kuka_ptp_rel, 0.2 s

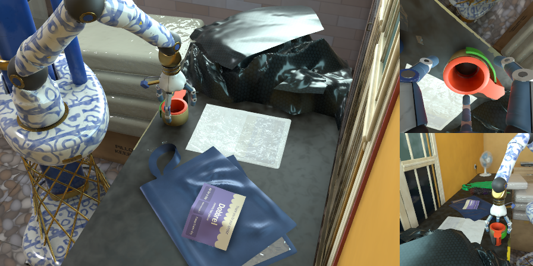R joints -44 39 43 114 -40 43 -30, 149 409 55, 1 0 -100, -78 63 -1, 114, tips 0 -65 147, 56 32 147, -56 32 147. Torso joints 481. Camera 1258 6 1071, -65 29 -70, 43 90 -2

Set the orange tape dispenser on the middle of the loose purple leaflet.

PTP_REL {A1 -1.31, A2 1.67, A3 -1.73, A4 0.03, A5 -1.72, A6 -1.68, A7 1.30}
GRIP(110.6)
SET_thumb({thumb_x 0.0, thumb_y -1.0, thumb_z 0.1})
SET_index({index_x -2.0, index_y -0.6, index_z 0.0})
SET_middle({middle_x 0.9, middle_y -0.6, middle_z 0.0})
